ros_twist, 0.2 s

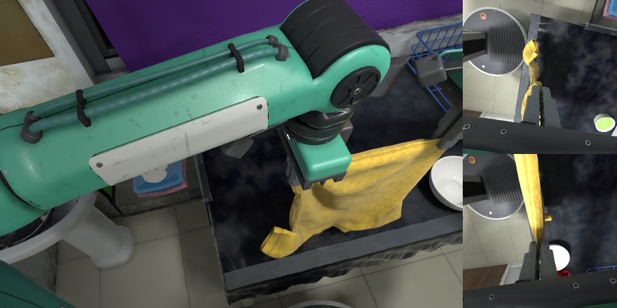R 380 -136 1149, 0 -1 -100, 100 0 0, 3. L 384 91 1151, 0 1 -100, 100 0 0, 3. Base. Camera 205 209 1536, 52 -9 -85, -25 -97 -6

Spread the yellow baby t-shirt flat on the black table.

right_twist: {linear: {x: -0.074, y: -0.014, z: -0.044}, angular: {x: 0.00, y: 0.00, z: 0.00}}
right_gripper: {position: 0.003}
left_twist: {linear: {x: -0.076, y: -0.014, z: -0.044}, angular: {x: 0.00, y: 0.00, z: 0.00}}
left_gripper: {position: 0.000}
cmd_vel: {linear: {x: 0.000, y: 0.000}, angular: {z: 0.00}}
